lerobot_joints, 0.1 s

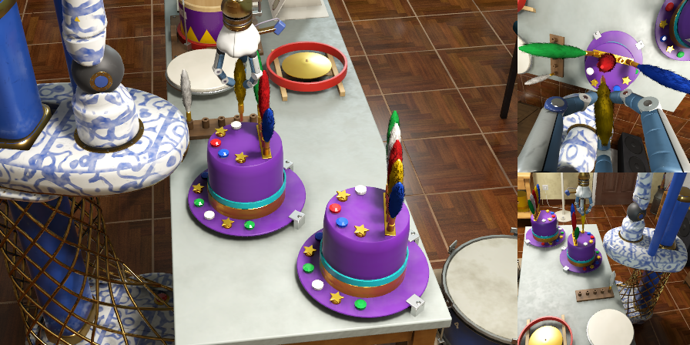R joints -28 -5 -25 121 7 66 90, 364 44 365, -4 15 -99, -2 -99 -15, 21, tips 0 -19 146, 17 9 146, -16 9 146. Torso joints 587. Base. Camera 685 -1323 1260, -16 75 -64, 98 19 -2
{"j1.pos": -27.9, "j2.pos": -5.1, "j3.pos": -25.3, "j4.pos": 121.3, "j5.pos": 7.1, "j6.pos": 65.6, "j7.pos": 90.4, "grip.pos": 15, "thumb_x.pos": 0.0, "thumb_y.pos": -18.8, "thumb_z.pos": 145.7, "index_x.pos": 16.6, "index_y.pos": 9.0, "index_z.pos": 145.5, "middle_x.pos": -15.7, "middle_y.pos": 9.1, "middle_z.pos": 145.6, "t1.pos": 586.9, "forward.pos": 0.0, "left.pos": 0.0, "turn_left.pos": 0.0}

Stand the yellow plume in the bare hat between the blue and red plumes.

{"j1.pos": -24.3, "j2.pos": 2.6, "j3.pos": -28.8, "j4.pos": 112.5, "j5.pos": 11.2, "j6.pos": 69.1, "j7.pos": 89.1, "grip.pos": 4, "thumb_x.pos": 0.0, "thumb_y.pos": -8.0, "thumb_z.pos": 140.7, "index_x.pos": 1.9, "index_y.pos": 0.7, "index_z.pos": 137.8, "middle_x.pos": -2.2, "middle_y.pos": 0.4, "middle_z.pos": 138.3, "t1.pos": 586.9, "forward.pos": 0.0, "left.pos": 0.1, "turn_left.pos": 0.0}
